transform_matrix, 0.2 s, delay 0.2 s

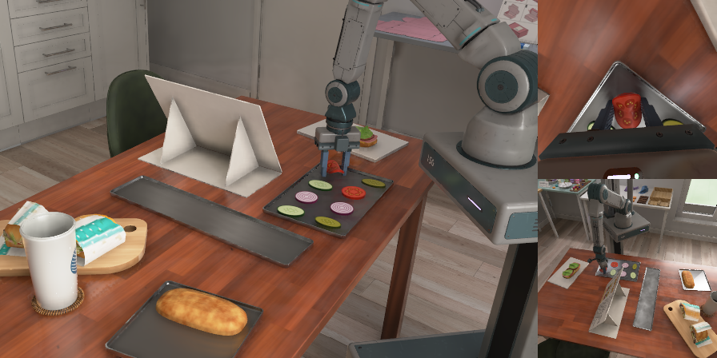R 305 -326 16, 0 0 -100, -100 -1 0, 46. Base. Camera 800 1058 717, -20 -87 -45, -98 20 5
matrix: 0.008 -1.000 0.001 0.305 -1.000 -0.008 0.002 -0.326 -0.002 -0.001 -1.000 0.016; gripper: 0.046
base: 0.000 0.000 0.000

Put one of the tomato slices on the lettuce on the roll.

matrix: 0.008 -1.000 0.000 0.305 -1.000 -0.008 0.002 -0.326 -0.002 0.000 -1.000 0.022; gripper: 0.045
